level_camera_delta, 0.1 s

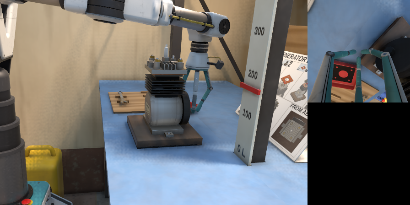R 157 304 962, 0 100 0, -93 0 -37, 19, tips 0 -16 199, 13 8 199, -14 8 200. Camera 1121, 1 29 96, 100 -5 0

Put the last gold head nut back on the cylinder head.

R492508498500500500500t500499500i499500500m500500500
